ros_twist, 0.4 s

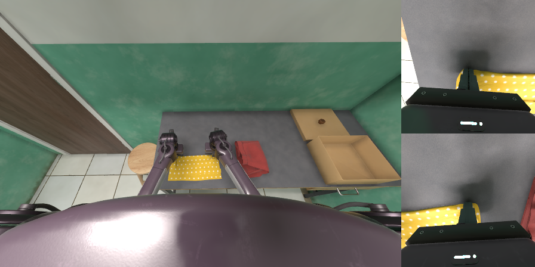R 439 -80 14, 0 0 -100, 1 -100 0, 0. L 429 151 14, 1 1 -100, 1 -100 -1, 1. Base. Head 0 58. Camera 121 1 771, 53 0 -85, 0 -100 0

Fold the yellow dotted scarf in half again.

right_twist: {linear: {x: -0.002, y: -0.016, z: -0.001}, angular: {x: 0.00, y: 0.00, z: 0.00}}
right_gripper: {position: 0.025}
left_twist: {linear: {x: 0.000, y: 0.001, z: 0.000}, angular: {x: 0.00, y: 0.00, z: 0.00}}
left_gripper: {position: 0.000}
cmd_vel: {linear: {x: 0.000, y: 0.000}, angular: {z: 0.000}}
head: {pan: 0.00, tilt: 0.00}
